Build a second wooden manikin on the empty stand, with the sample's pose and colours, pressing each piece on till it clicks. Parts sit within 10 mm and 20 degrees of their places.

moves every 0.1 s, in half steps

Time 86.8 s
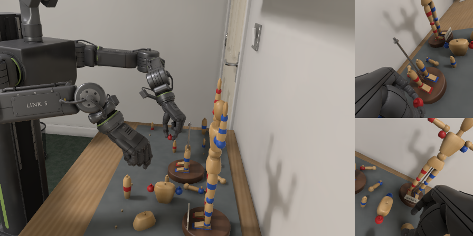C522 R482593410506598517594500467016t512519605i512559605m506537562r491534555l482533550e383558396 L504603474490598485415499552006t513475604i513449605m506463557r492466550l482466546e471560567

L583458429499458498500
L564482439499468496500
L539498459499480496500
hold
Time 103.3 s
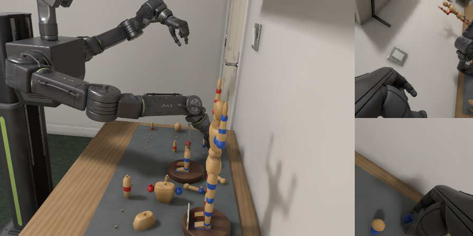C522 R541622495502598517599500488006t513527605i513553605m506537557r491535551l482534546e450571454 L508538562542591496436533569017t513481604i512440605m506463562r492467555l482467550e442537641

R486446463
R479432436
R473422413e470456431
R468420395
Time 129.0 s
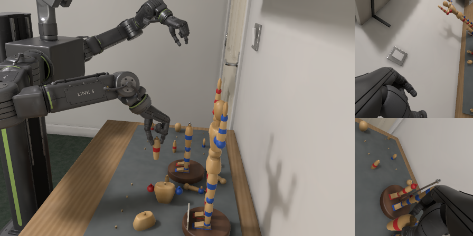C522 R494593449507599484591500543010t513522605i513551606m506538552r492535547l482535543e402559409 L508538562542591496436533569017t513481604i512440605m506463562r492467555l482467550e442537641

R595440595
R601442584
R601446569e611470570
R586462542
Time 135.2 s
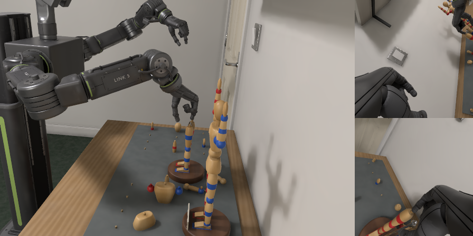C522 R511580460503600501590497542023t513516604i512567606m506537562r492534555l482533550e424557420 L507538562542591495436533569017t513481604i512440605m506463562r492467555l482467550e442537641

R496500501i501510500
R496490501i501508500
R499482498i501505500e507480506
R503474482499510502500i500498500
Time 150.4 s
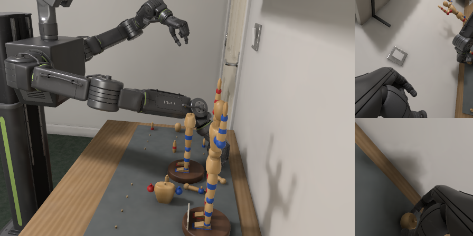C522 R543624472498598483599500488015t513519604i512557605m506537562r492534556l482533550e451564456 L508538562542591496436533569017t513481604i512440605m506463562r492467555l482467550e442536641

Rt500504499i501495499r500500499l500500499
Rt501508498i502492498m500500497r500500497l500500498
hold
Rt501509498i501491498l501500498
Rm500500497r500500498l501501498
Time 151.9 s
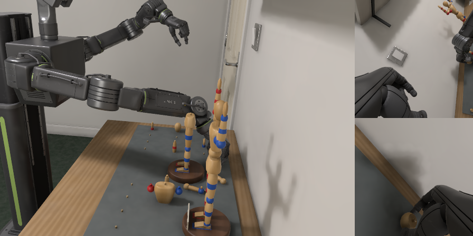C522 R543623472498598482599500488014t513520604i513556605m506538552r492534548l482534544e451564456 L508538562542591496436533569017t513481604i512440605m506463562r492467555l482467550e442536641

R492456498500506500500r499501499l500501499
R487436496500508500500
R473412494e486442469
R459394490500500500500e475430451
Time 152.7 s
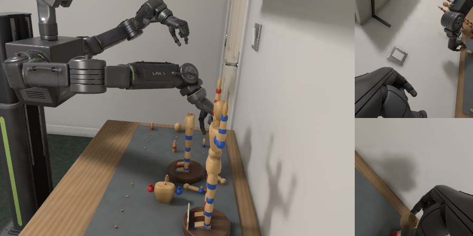C522 R533593469500598482600499493014t513520604i513556605m506538552r491535547l482535543e444548442 L508538562542591495436533569017t513481604i512440605m506463562r492467555l482467550e442537641

R447370482501474502500e455442456
R447372476499474502500e454444459
R440386464499474502500
R433406451499474502500
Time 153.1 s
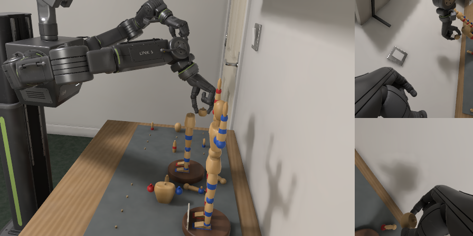C522 R524573465502598482600500507014t513520604i513556605m506538552r491535547l482535543e436540435 L508538562542591495436533569017t513481604i512440605m506463562r492467555l482467550e442537641

R434444447500478500500
R442478450
R461498464500492500500
hold
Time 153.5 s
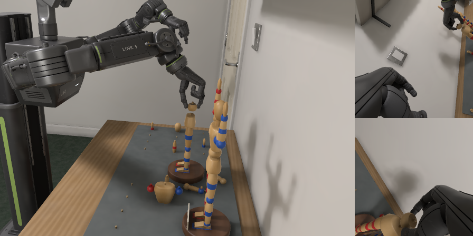C522 R516569458503598482599499515014t513520604i513556605m506538552r491535547l482535543e427539426 L508538562542591496436533569017t513481604i512440605m506463562r492467555l482467550e442537641

R490504491501498502500
hold
hold
hold
R498504499498500499500
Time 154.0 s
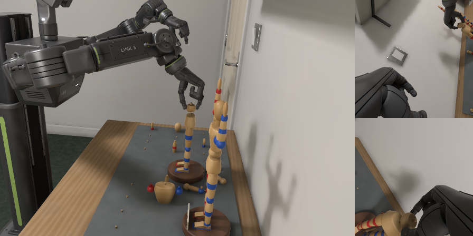C522 R516569457502599483599500516014t513520604i513556605m506538552r491535547l482535543e426539425 L508538562542591496436533569017t513481604i512440605m506463562r492467555l482467550e442537641

R498506499
R498508501499500498500
R498510499
R496510499
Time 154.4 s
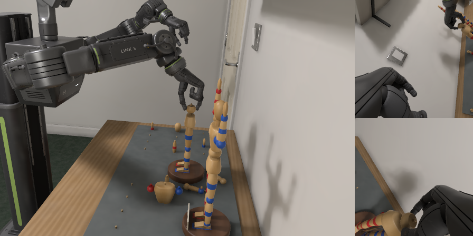C522 R516570457503598482599500516014t513520604i513556605m506538552r491535547l482535543e426540425 L508538562542591496436533569017t513481604i512440605m506463562r492467555l482467550e442537641

R496512499
R498512501
R498514501
hold
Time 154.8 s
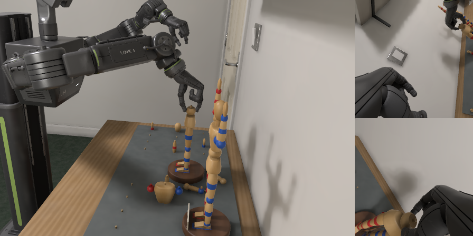C522 R516572457504598482599499516014t513520604i513556605m506538552r491535547l482535543e426540424 L508538562542591496436533569017t513481604i512440605m506463562r492467555l482467550e442537641

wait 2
Rt500506499i501493498r500501500
R498502499t500502500i500498500
Rt500499500i500501500r500499500
R496500499t500499500i500501500r500499500
Rt500498500i500502500
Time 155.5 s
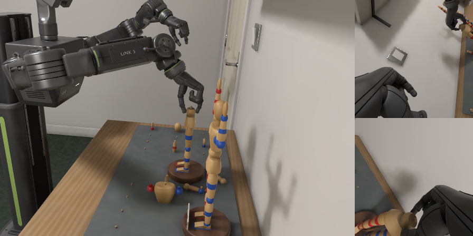C522 R516572457503598482599499516016t513519604i513558605m506538552r491535547l482535543e426541424 L508538562542591496436533569017t513481604i512440605m506463562r492467555l482467550e442537641

R496494499t500497500i500502500
R498474501t500495500i500506500m500500502r500500501l500499501
R496456501502500501500t500497500i500505500m500499505l500500502
R486458498510500503500r500499505l500499503
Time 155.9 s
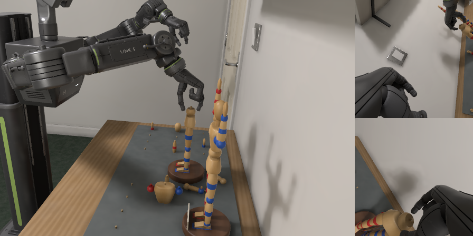C522 R515569457503598482599500515022t513515604i512563605m506537554r491535548l482535544e426540425 L508538562542591496436533569017t513481604i512440605m506463562r492467555l482467550e442537641

R474472495520500504500t500499500m499500505r500499504l501498504
R465488490527500506500m499500505l501498504e471502477
R464496489530500505500m500500505r500500502
R471498492522500504500r500500502
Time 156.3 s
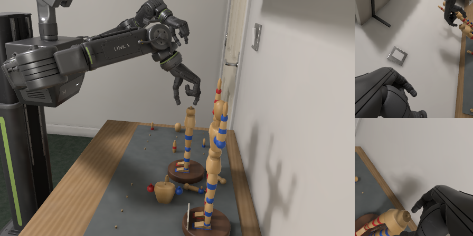C522 R511566456501600494599500515023t513515604i512564605m505537561r492534552l482533548e422540422 L508538562542591496436533569017t513481604i512440605m506463562r492467555l482467550e442536641

Rl500500502
Rr500500502
R496502501502500501500
hold
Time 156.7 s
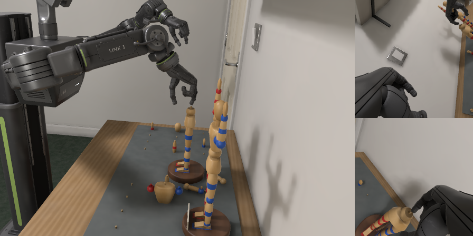C522 R509566456500600500599500516023t513515604i512564605m506537562r492534555l482533550e420540420 L508538562542591496436533569017t513481604i512440605m506463562r492467555l482467550e442536641

Rr500500501
hold
R498506499
R500512500
R500518500
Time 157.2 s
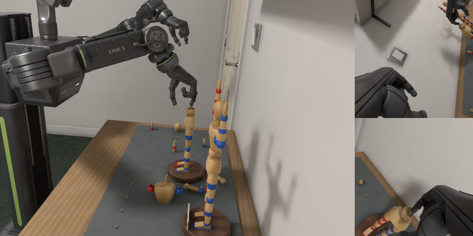C522 R509566456500600500599500516023t513515604i512564605m506537562r492534555l482533550e420541420 L508538562542591496436533569017t513481604i512440605m506463562r492467555l482467550e442536641

R501522498
R499526496
R499532496
hold
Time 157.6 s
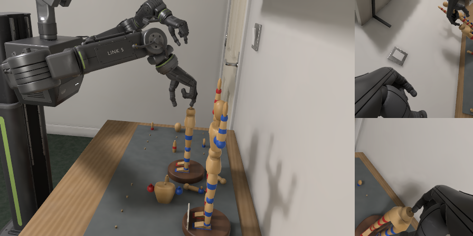C522 R509567456502600500599498516023t513515604i512564605m506537562r492534555l482533550e420542420 L507537562542591495436533569017t513481604i512440605m506463562r492467555l482467550e442536641

R501530496
hold
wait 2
R497512497t500496500i501505501
R496498501t500491500i501512501
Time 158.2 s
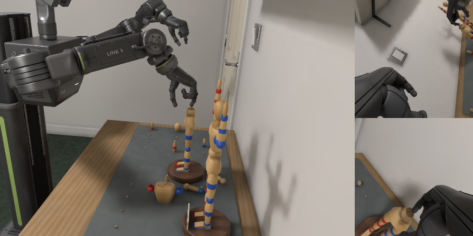C522 R510567456503600500599497516024t513514604i512564604m506537562r492534555l482533550e420542419 L507538562542591495436533569017t513481604i512440605m506463562r492467555l482467550e442537641

R496490501i501513501
R498482499498498506500i501514501
R496476484498492501500i500503500
R496480465494482500500i499498500
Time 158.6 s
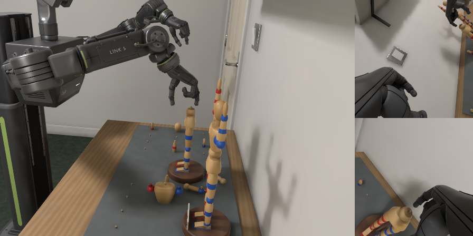C522 R510566456500600500599500516038t513506604i514577606m506537562r492534555l482533550e421541420 L508538562542591496436533569017t513481604i512440605m506463562r492467555l482467550e442536641

R496498451492470498500i499496499
R495518444488462497500i499497500
R490538447489456495500
R487550452487454494500
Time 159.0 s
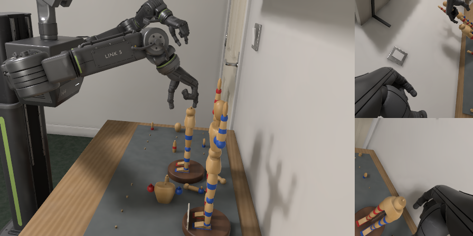C522 R509566447502600495594500534037t513505604i512573605m506537562r492534555l482533550e419543418 L508538562542591496436533569017t513481604i512440605m506463562r492467555l482467550e442536641

R481558457487452494500
R480564461487452494500e478528483
R480568463488452492500e478528483
R479570465490452491500
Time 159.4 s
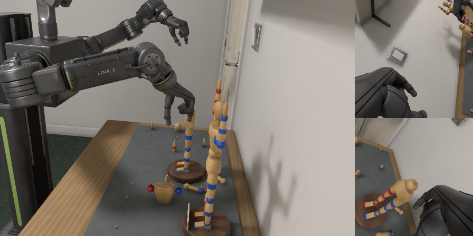C522 R507576441507599489582500557037t513505604i512573606m506537562r492534555l482533550e415549415 L508538562542591496436533569017t513481604i512440605m506463562r492467555l482467550e442537641

R481570465490450491500
R479570465490450491500
R482568463491450489500
R482568461491452487500
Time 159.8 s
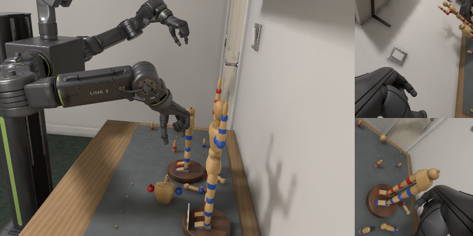C522 R504586435516598487564500577037t513505604i512573606m506537562r492534555l482533550e411554413 L508538562542591496436533569017t513481604i512440605m506463562r492467555l482467550e442536641

R485566460493452488500
R485564460493452488500
R485562460493450488500
R485562458493450488500
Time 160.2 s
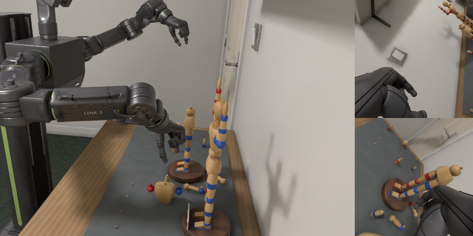C522 R502596429526596489541500591037t513505604i512573606m506537562r492534555l482533550e410559412 L508538562542591496436533569017t513481604i512440605m506463562r492467555l482467550e442536641

R485562460496452486500
R484564462498454487500
R485562466497458489500
R485556473496464491500e514516508
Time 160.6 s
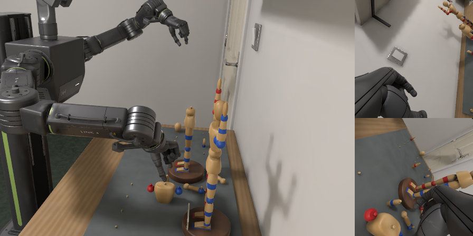C522 R500606422534594495517499599037t513505604i512573606m506537562r492534555l482533550e411564413 L508538562542591496436533569017t513481604i512440605m506463562r492467555l482467550e442536641

R488538484498476493500
R492522493
hold
hold
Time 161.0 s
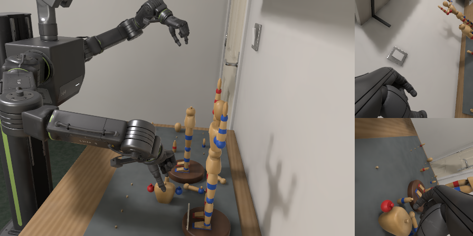C522 R499611420537593498506500600037t513505604i512573606m506537562r492534555l482533550e412565413 L508538562542591496436533569017t513481604i512440605m506463562r492467555l482467550e442537641

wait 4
R499500502
hold
hold
hold
R499514502t500505501i500497500
R499526504
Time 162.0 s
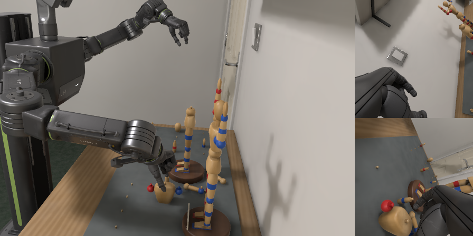C522 R499611420537593498506500600037t513506604i512573606m506537562r492534555l482533550e412565413 L508538562542591496436533569017t513481604i512440605m506463562r492467555l482467550e442537641

R499532504t500505500i500497500
R499526502i500496500
R498516501t500502500i501496500
Rt499503500i500496500
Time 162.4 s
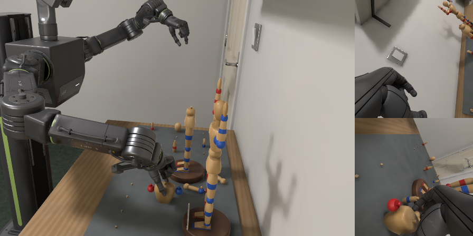C522 R499616421537593498506500600029t513511605i512568606m506537562r492534555l482533550e413567414 L508538562542591496436533569017t513481604i512440605m506463562r492467555l482467550e442537641

R498504501t500504500i500495500
Rt500504500i500495500
Rt500504500i500494500
Rt500504500i500494500
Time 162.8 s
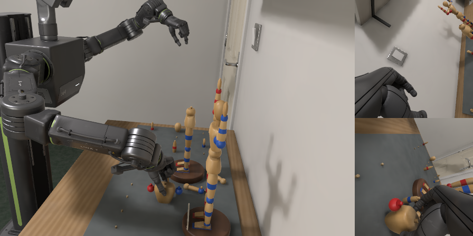C522 R499616421537593498506500600022t513515605i513562606m506537562r492534555l482533550e413567414 L508538562542591496436533569017t513481604i512440605m506463562r492467555l482467550e442537641

Rt500499500i500494500
Rt501506499i501493499
Rt501514497i502487496m500500497r500500498l500500498
Rt501521495i502483495l501500498
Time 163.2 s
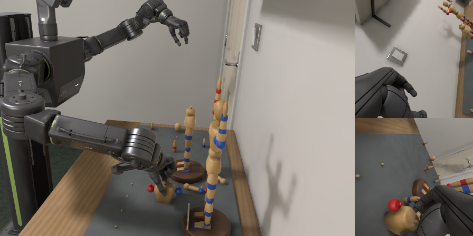C522 R499616421537593498506500600021t513515605i513559606m506537562r492534555l482533550e413567414 L508538562542591496436533569017t513481604i512440605m506463562r492467555l482467550e442537641

Rr500500497
R498496501t501520495i502482495m500500497l501500498
R498490501r500500498
R498482501m500500497r500500498l500500498
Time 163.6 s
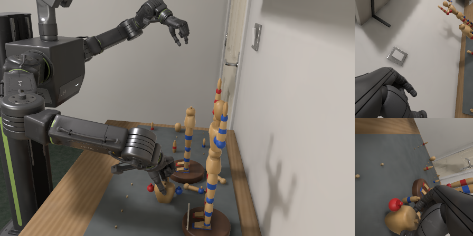C522 R499616421537593498506500600019t513517604i512559605m506537558r492534552l483533547e413567414 L508538562542591496436533569017t513481604i512440605m506463562r492467555l482467550e442537641

R499472502
R499454504500510500500m500500497r500500498l500500498
R500438508500520500500
R503424518500532500500m500500498r500500498l500501498
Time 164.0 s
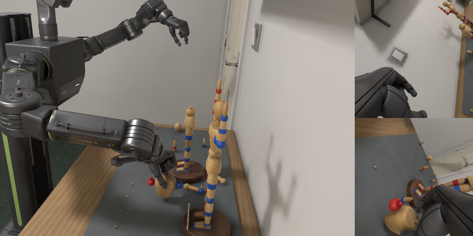C522 R500609421537593496510500599019t513517604i512559605m506537555r492533550l482533545e411565413 L508538562542591496436533569017t513481604i512440605m506463562r492467555l482467550e442537641

R505418526500542500500
R508418536500548500500m500501498r500501498e473464486
R509424540500550500500e478466491
R512428545501550498500e483466495
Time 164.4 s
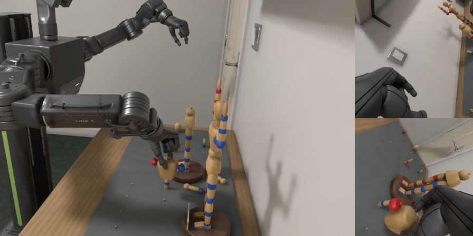C522 R501598424535593488530501595019t513517604i512559605m506538553r492534548l482534544e407560411 L508538562542591496436533569017t513481604i512440605m506463562r492467555l482467550e442536641

R512432545501552498500
R513434548502552499500
R513438550502552499500
R514438552502552499500
